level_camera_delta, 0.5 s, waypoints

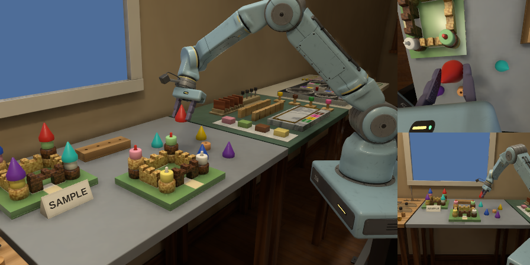R -67 291 1019, -27 86 -42, -84 0 54, 41. Camera 439, 0 33 95, 100 -1 0

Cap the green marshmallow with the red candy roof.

R484496465500501500497
